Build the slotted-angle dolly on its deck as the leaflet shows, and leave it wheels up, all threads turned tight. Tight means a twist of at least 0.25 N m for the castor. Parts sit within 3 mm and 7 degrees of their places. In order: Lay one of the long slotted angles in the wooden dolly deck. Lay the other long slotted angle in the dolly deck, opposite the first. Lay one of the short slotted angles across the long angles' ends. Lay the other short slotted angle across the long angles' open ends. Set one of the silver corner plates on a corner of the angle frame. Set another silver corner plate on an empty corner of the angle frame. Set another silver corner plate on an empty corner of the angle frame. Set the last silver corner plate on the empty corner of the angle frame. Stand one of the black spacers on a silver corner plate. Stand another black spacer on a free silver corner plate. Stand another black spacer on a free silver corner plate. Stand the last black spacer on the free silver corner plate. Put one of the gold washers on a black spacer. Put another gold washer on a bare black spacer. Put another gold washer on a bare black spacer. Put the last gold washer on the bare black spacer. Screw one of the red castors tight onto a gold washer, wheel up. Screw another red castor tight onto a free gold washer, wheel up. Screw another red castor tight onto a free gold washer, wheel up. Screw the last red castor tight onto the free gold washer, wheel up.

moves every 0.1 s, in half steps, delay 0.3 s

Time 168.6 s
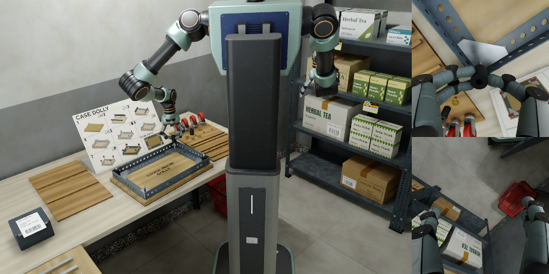C527 R637667682500600500401500517126t500425646i512574647m488574647e622628606 L449702645503600499401503489015t500516629i512485631m488484630e425607579

L500508498
L500508498
L500510498
L502508498
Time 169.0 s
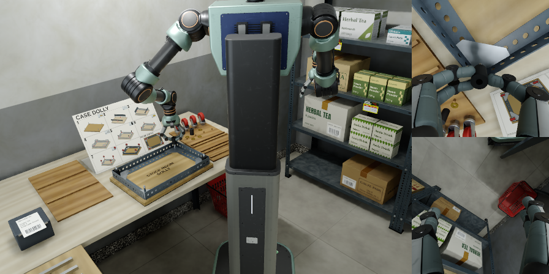C527 R637667682500600500401500517126t500425646i512574647m488574647e622628606 L449704645503600499401503489015t500517629i512485631m488485631e427609579

L502504498
hold
hold
Li500502498
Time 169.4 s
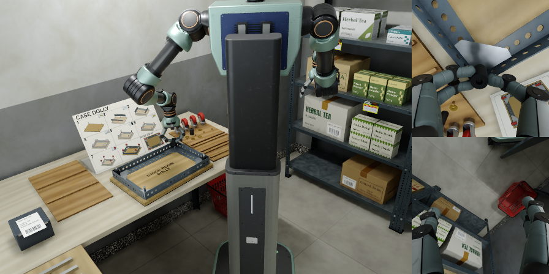C527 R637667682500600500401500517126t500425646i512574647m488574647e622628606 L449707646503600499401503489015t500517629i512485631m488485631e429611578

Lt500499500i500501500m500501500
Lt500501500i500499500m500499500
Lt500502500i500498500m500498500
Lt500504500i500496500m500496500
Lt500505501i500495500m500495500
